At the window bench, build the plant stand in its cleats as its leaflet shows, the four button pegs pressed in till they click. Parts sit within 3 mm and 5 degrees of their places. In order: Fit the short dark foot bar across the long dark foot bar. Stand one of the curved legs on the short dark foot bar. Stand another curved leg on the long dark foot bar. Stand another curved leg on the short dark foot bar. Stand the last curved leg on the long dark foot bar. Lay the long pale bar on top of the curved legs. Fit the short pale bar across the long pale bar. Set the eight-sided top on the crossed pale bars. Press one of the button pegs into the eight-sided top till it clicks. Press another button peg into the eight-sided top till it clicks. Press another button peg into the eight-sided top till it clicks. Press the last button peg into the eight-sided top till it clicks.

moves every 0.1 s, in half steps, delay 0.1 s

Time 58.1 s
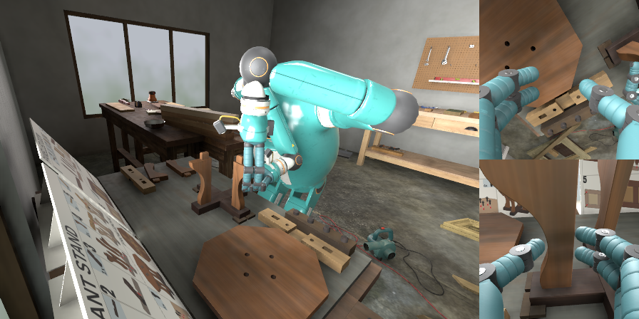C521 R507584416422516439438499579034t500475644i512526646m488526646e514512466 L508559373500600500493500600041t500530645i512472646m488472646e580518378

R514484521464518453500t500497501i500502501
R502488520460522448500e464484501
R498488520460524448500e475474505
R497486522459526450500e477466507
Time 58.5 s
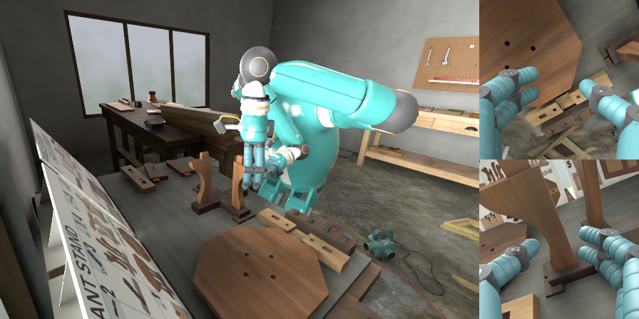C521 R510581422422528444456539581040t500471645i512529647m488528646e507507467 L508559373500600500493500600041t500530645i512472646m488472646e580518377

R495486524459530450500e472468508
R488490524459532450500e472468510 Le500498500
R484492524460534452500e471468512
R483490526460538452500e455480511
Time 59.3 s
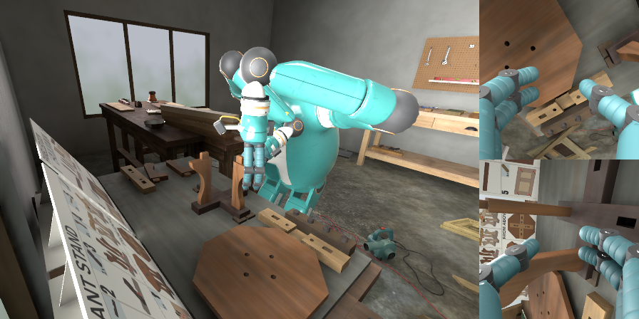C521 R503576433427555461541582540041t500471645i512529647m488528646e490495472 L508559373500600500493500600041t500530645i512472646m488472646e580517378

R473494527464546460500
R468494528466550462500
R466494529467552465500
R466494529466554467500
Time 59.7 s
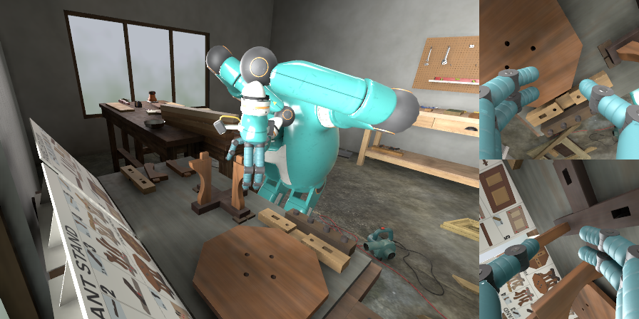C521 R497575439433568470571570498041t500471645i512529647m488528646e475495477 L508559373500600500493500600041t500530645i512472646m488472646e580517378

R464496529468556467500
R460498529470556470500e439504535
R457496531471558472500e441500540
R456496533473560473500
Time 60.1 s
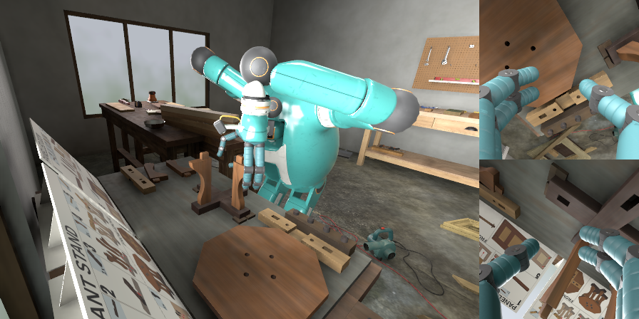C521 R489574446440577480574546451041t500471645i512529647m488528646e461496485 L508559373500600500493500600041t500530645i512472646m488472646e580517378

R454498532475562473500
R451498531476562476500
R446500532477564478500
R444500533479566481500
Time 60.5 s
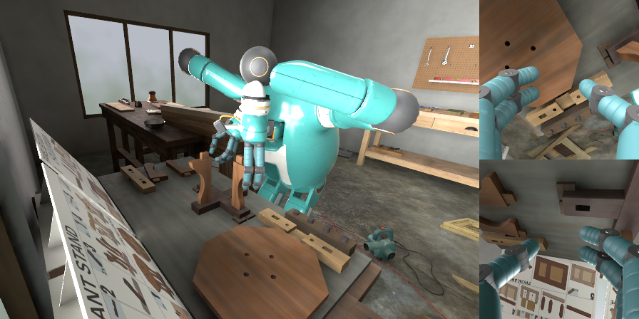C521 R478574454449586491549520415041t500471645i512529647m488528646e447498497 L508559373500600500493500600041t500530645i512472646m488472646e580517378

R441502534481566481500e451506564
R437502535482566484500e456504568
R432504538485568487500
R428504536487568488500
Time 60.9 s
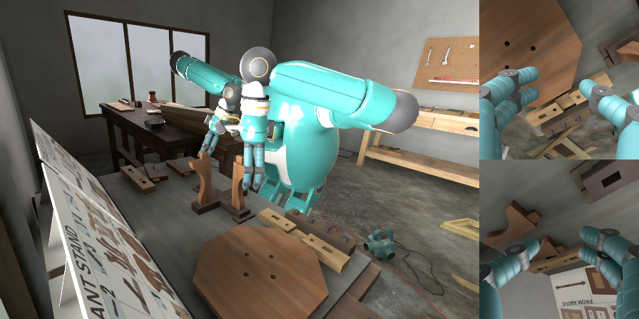C521 R465575461459591502501502400041t500471645i512529647m488528646e436500512 L508559373500600500493500600041t500530645i512472646m488472646e580518378

R421508538488570490500
R412510540490570493500
R404514539492568493500
R396520539495566494500
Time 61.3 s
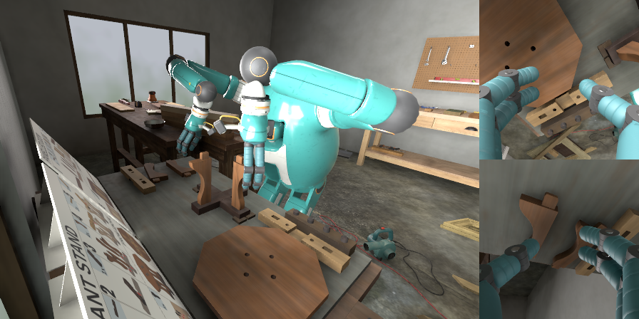C521 R446577470470595513450496414041t500471645i512529647m488528646e429504529 L508559373500600500493500600041t500530645i512472646m488472646e580517378

R389526535497562497500
R385536521498552499500
R391544508499540502500
R420546494499522502500
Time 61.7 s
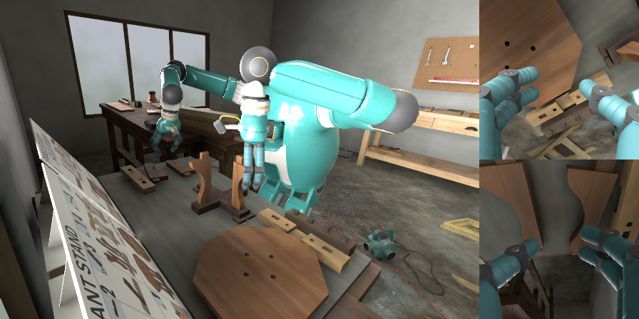C521 R422584477481596522417496444041t500471645i512529647m488528646e426511536 L508559373500600500493500600041t500530645i512472646m488472646e580518378

R453542483499508502500
R479524485
hold
R503500499
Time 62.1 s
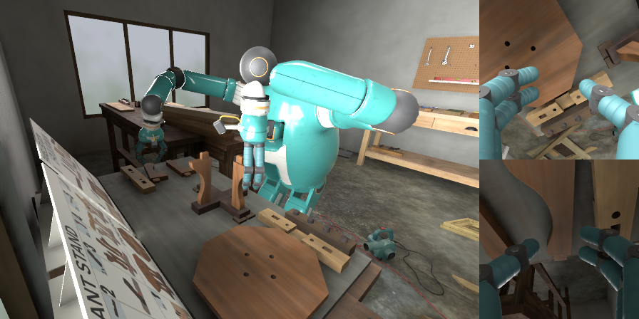C521 R413591475482595524414496450041t500471645i512529647m488528646e426515533 L508559373500600500493500600041t500530645i512472646m488472646e580517378

hold
hold
hold
R500518500
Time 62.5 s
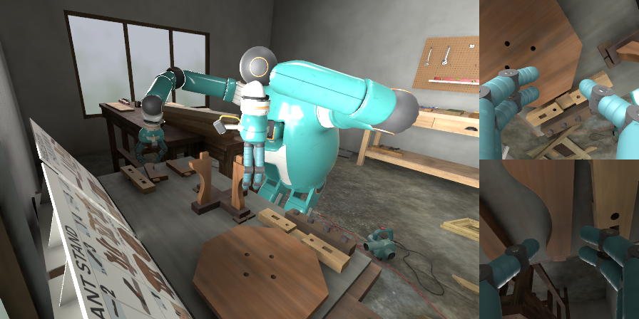C521 R413591475481595523414496449041t500471645i512529647m488528646e426515533 L508559373500600500493500600041t500530645i512472646m488472646e580517378

R498536499
R498540499
R499536497499498502500
R500530500e500508492
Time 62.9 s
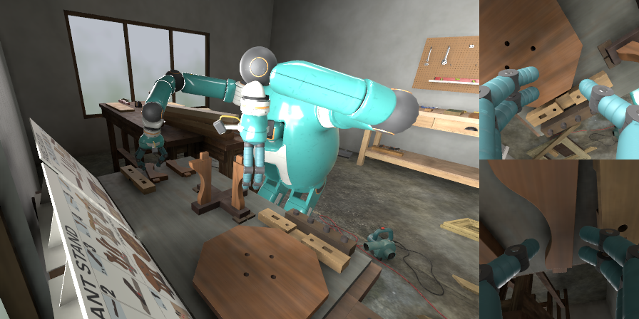C521 R413599474481595523414495449041t500471645i512529647m488528646e425519532 L508559373500600500493500600041t500530645i512472646m488472646e580518378

R502524501
R506518502
R507516504
hold
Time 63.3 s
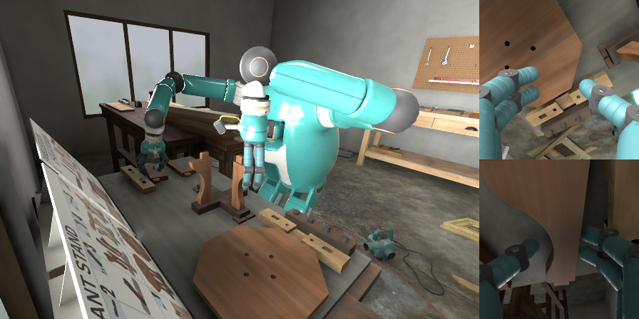C521 R414603475480595523414495449040t500471645i512528647m488528647e425520531 L508559373500600500493500600041t500530645i512472646m488472646e580517378

hold
hold
Rt500504500i500495500m500496500
Rt500512500i500488500m500488500
Ri500487500
